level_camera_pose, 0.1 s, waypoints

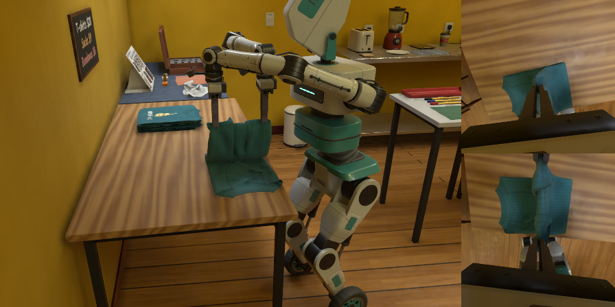R 123 515 1469, 0 100 0, -8 0 100, 6. L -68 515 1431, 0 100 0, -8 0 100, 9. Base. Camera 734, -1 41 91, 100 2 0
R531629617500600500492500600006 L483629608500600500492500600009 B500500500

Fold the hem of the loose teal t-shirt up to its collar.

R531629618500600500493500600007 L483629609500600500492500600007 B500500501
